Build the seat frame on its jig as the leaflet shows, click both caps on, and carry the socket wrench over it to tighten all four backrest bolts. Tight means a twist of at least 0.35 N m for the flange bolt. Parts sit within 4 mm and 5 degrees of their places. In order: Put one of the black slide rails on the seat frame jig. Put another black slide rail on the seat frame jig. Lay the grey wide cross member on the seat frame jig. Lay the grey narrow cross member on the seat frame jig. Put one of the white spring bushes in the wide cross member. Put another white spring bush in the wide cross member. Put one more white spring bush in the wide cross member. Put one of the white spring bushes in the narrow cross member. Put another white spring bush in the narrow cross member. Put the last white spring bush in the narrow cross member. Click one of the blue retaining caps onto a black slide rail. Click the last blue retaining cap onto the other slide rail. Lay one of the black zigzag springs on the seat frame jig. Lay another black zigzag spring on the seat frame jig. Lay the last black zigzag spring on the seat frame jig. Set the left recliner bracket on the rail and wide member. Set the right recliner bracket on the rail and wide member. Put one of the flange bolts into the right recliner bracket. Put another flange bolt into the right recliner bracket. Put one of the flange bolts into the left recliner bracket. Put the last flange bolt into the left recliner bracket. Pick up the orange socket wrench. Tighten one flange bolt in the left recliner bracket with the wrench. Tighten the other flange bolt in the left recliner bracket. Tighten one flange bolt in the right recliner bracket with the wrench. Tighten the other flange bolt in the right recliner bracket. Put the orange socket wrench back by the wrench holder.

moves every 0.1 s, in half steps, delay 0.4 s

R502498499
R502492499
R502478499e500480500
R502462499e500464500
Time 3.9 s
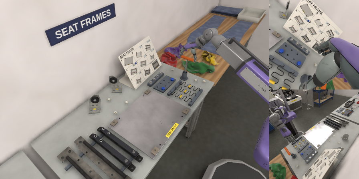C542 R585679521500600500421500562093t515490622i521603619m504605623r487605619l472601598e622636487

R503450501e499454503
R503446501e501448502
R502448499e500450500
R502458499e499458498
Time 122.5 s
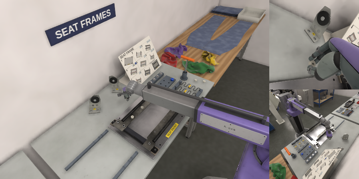C542 R476732478500600500469500595011t516535622i524561622m506562623r492529570l484530560e509679439

R573498389499538498500
R574506386499538498500r500501497
R574512386499538498500
R573516389499538498500
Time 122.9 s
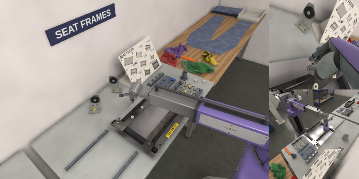C542 R488721459499600499490500600011t515535622i524560622m506562623r492528566l483530557e517669419

R570516391499538498500
R567516394499536498500
R561518407499532498500
R550516425496526497500
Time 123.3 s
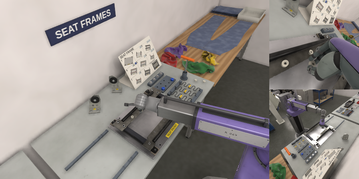C542 R503722436499600500517500599010t515535622i524560622m505561623r492529564l483531556e525670398

R536512446496518497500
R522506470497510499500
hold
R503500501499502498500t498507498i499498500m500493497
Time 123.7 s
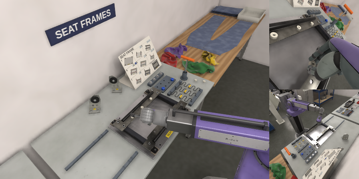C542 R514725417499600501538500593010t515535622i524560622m505561623r492529564l483531556e532672380

Rl501500501
hold
R503504501t499508497l501500502
R501516502
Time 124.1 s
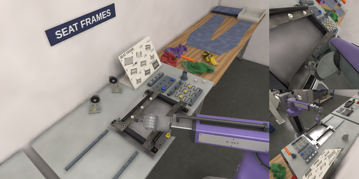C542 R520727408499600500548500588010t515535622i524560622m505561623r492529564l483531556e535673375

R499524503
R499524503
R501516502
hold
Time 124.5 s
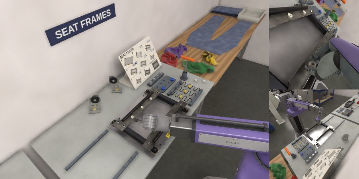C542 R520727408500600500548500588011t514534622i523560622m506561623r492529564l483531556e534674375

hold
hold
Rt500504499i500499500m500497499r500500499l500500501
Rt500500501i500501500m500501500r500500501l501500500
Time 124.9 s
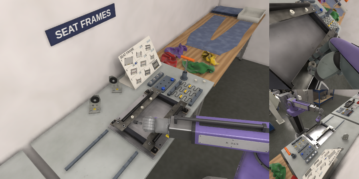C542 R520732408500600500548500588011t514534622i523560622m506561623r492529564l483531556e534678375

R503496501t500499500r500500499l501500500
R503494501m500501500r500500499l501500500
R503486501t500499499i500501500r500500499l500500501
R503482501i500502500m500501499l500500501
R503484501t500495500i500505501m500505500r500500501
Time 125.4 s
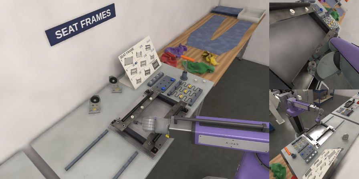C542 R520732408500600500548500588012t514534622i523560622m506562623r492529564l483531557e534678375

Rt500494500i500507501m500506500r499501507l500501505
Rt501495500i500506500r499500506l500499507
Ri500503500l499501509
Rr500500505l500500504
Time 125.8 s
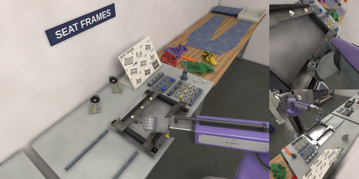C542 R520730408500600500548500588015t514532622i523561623m506563623r493529564l483530557e534676375

R504496503t500501500i500499500m501498500r500500504l500501503
R512482514t500497500i501503500m501502500r500501503l500501502
R525466532r499502504l500502506
R545470562
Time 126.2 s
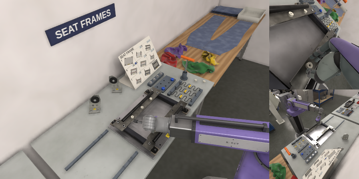C542 R520729408500600500548500588027t515527622i523568624m506569623r492529571l483530563e534676375

R564484588l500501504
R579496607
R585502613
R587506616
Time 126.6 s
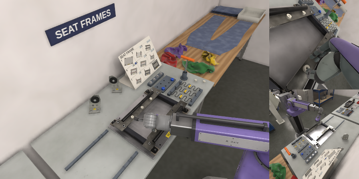C542 R522726411500600500548500588030t515525622i524570623m507570623r492530575l482531567e536673377

R587508616
R586508615
R587508616
R586508615
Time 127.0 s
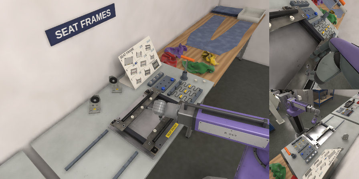C542 R534724428500600499548501588032t515524622i524571623m507571623r491531578l482532570e548671393

R585508613
R586508615
R587508616
R586508615
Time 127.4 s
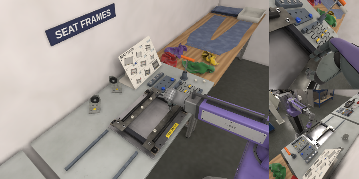C542 R554726454500600499548501588032t515524622i524571623m507571623r491531578l482532570e563673412

R586506615
R586506615
R584508616
R587508616
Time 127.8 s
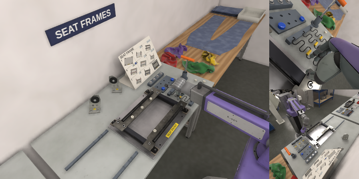C542 R569728474500600499548501588032t515524622i524571623m507571623r491531578l482532570e576674432

R586508615
R586508615
R584508616
R580512609
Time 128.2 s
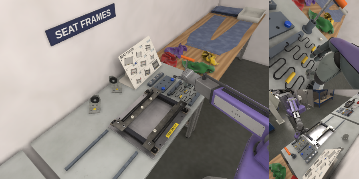C542 R586729497500600499548501588032t515524622i524571623m507571623r491531578l482532570e589676453

R573516599
R554524573
R537532550
R518524524
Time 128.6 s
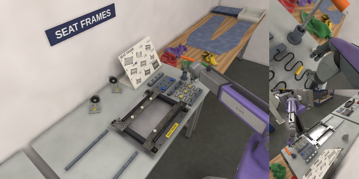C542 R605731523500600499548501588032t515524622i524571623m507571623r491531578l482532570e602678474

hold
hold
hold
hold
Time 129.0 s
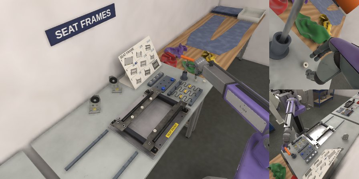C542 R617736540500600499548501588032t515524622i524571623m507571623r491531578l482532570e612682490

hold
hold
R499500498
hold
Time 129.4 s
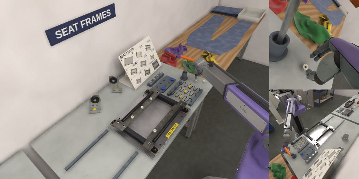C542 R618738541500600500548500588032t515524622i524571623m507571623r491531578l482532570e613683490

R499498498
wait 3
R499522498
R499542498500502500500
R499544498
R500530500
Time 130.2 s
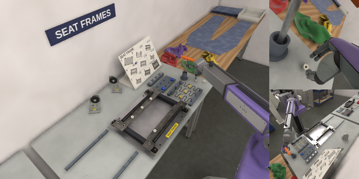C542 R617738541500600500548500588032t515524622i524571623m507571623r491531578l482532570e612683490

R499516498
hold
R501498497
R502498499
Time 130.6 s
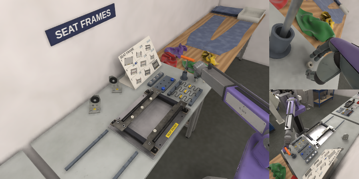C542 R617745541500600500549500587032t515524622i524571623m507571623r491531578l482532570e612689491

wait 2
Rt500502500i500495500m500497500
Rt500506500i500492499m500493499
Ri500491499
Rt500505500i500492499m500494500
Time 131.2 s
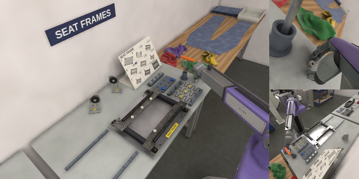C542 R617747541500600500549500587032t515524622i524571623m507571623r491531578l482532570e612691491

Rt500504500i500496500m500495500
Rt500504500i500498500m500495500
Rt500505500i499497500m500494500
Rt500502500i500495499m500497500
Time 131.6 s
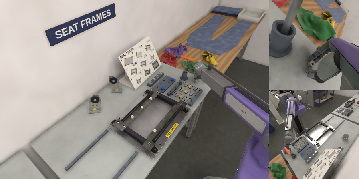C542 R617747541500600500549500587021t515528622i524564623m507566623r491531578l482532570e612691491

Rt500500499i500495499m500500499
Rt500505499i500499500m500497499
Rt501511497i499499500m499495498r500499497l501500499
Rt502512496m499494498r500499496l501499496
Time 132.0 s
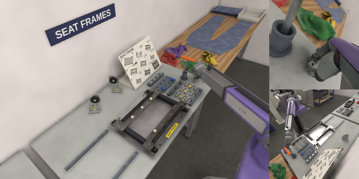C542 R617747541500600500549500587013t515532623i524559622m507560624r491531578l482532570e612691491

Ri499497500l502499496
Rt501510497i499495499m500493498r500499496l502499496
R498484496i499494498r500499496l502500496
R495460491m500496498r500499496l501499496
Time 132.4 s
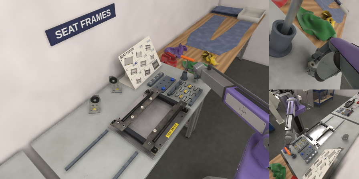C542 R617747541500600500549500587011t515533622i524558622m506560623r491531578l482532569e612691491

R481444469r500499496l501499496
R460442440t501509497i498494498m500498499r500499496l500499496
R440448416
R429458400t502510496i498493498m500497499r500499496
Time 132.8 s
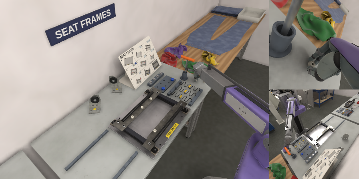C542 R617745540500600500549500587008t515534622i524559622m506557623r491530573l484531563e612690491

R424466396t502512496m500495498r500500496l500501499
R423468394i499492498r500500496l500501499
R424470391r500500496l500501499
R423472389r500500496
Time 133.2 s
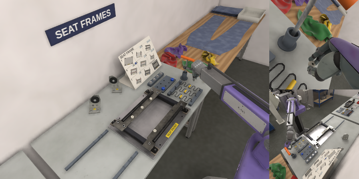C542 R608734528500600500549500587009t515534622i524559622m506557623r491529569l484530559e606681480

R422474392
R422476392
R422478392
R423482389
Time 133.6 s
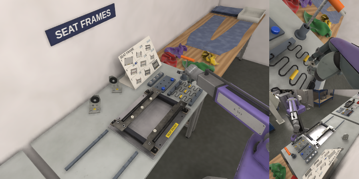C542 R592728506500600501549499587009t515534622i525558622m506558623r492529566l483531557e593675460

R420486389498498501500
R420490389
R421494390
R420498389498500501500
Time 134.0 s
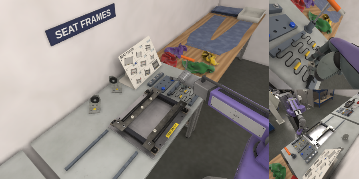C542 R579723487500600501549499587009t515534622i525558622m506558623r492529565l483531557e581671440

R421504390
R424510391
R425516393
R430520402
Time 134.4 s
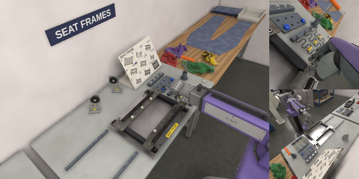C542 R563721465500600501548499588009t515534622i525558622m506558623r492529565l483531557e570669420

R441522418
R455518438
R471514459
R487506480
